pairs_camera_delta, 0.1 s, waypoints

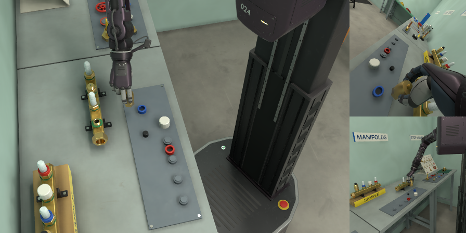R -144 -67 1321, 0 60 80, 0 80 -60, 28, tips 12 18 104, 21 59 105, 6 59 105, -8 35 48, -18 34 44. Base. Camera 1123, 0 -60 -80

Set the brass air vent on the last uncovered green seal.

position x=-18 y=+6 z=-21 rotation rx=-0.1 ry=-8.3 rz=-11.2 grip=-15 thumb thumb_x=+1 thumb_y=+17 thumb_z=-5 index index_x=-1 index_y=-8 index_z=-2 middle middle_x=+0 middle_y=-8 middle_z=-3 ring ring_x=+0 ring_y=+0 ring_z=+1 little little_x=+0 little_y=+0 little_z=+0 | base forward=+0 left=+0 turn_left=+0.0
